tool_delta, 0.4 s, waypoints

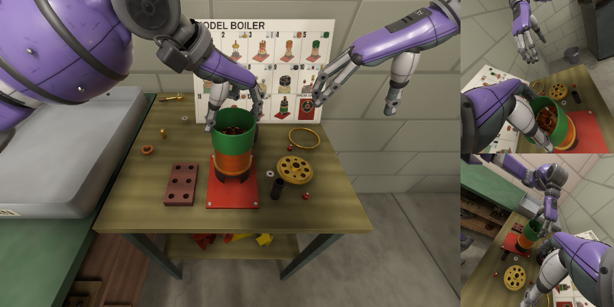R 216 188 286, 0 100 0, -97 0 26, 96, tips 15 -12 123, 21 106 124, 4 106 125, -13 107 122. L 6 235 302, -1 100 1, -91 0 -42, 88, tips 15 6 125, 23 -97 126, 6 -97 126, -10 -43 56. Base. Head 0 48. Camera 412, 0 74 67, 100 0 0

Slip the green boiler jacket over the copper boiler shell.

L500500506500500500485t501480503i499511501m500511500r500500500
